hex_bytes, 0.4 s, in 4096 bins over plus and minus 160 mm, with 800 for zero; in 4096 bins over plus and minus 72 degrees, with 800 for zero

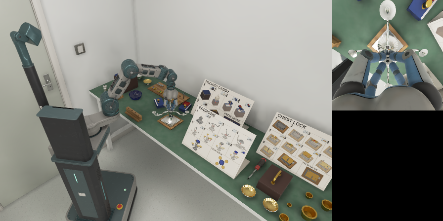R 34 1054 1397, 0 100 0, 71 0 -70, 19, tips 0 -18 157, 19 0 157, 0 19 157, -19 0 157. Base. Camera 2001, 0 62 79, 100 0 0

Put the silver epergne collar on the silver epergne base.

8007FE92F800800800F96800800800800800800800800800800800800800800800
